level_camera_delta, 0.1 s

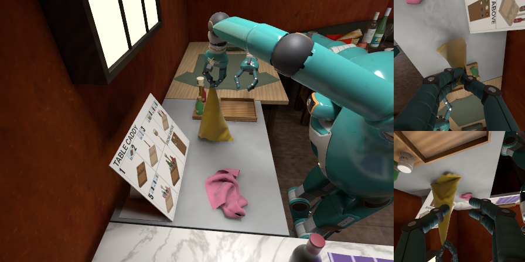R 211 515 1016, -31 64 -71, 91 0 -40, 34, tips 0 -27 145, 12 25 146, -12 25 146. L 51 401 835, -6 97 24, -90 -16 41, 0, tips 0 6 146, 12 0 146, -12 -4 148. Base. Camera 711, -2 61 79, 100 4 0

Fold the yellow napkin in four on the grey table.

R500500500t500500500i500501500m500500500 L508500494498519504500t500484492i500511495m500515493
